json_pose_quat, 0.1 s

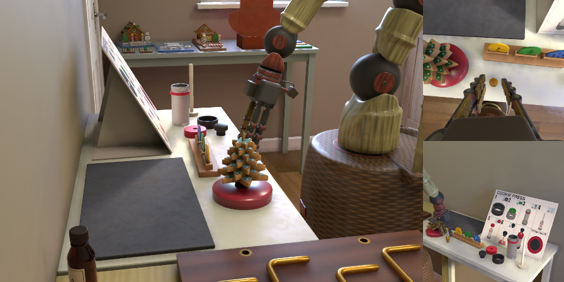R 373 19 71, 31 7 -95, 21 -98 0, 41. Camera 563 1211 512, -8 -94 -34, -100 8 0
{"arm": {"position": [0.373, 0.019, 0.071], "rotation": [0.018, -0.981, -0.105, -0.160], "gripper": 0.041}}

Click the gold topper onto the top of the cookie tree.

{"arm": {"position": [0.374, 0.019, 0.047], "rotation": [0.017, -0.981, -0.102, -0.161]}}
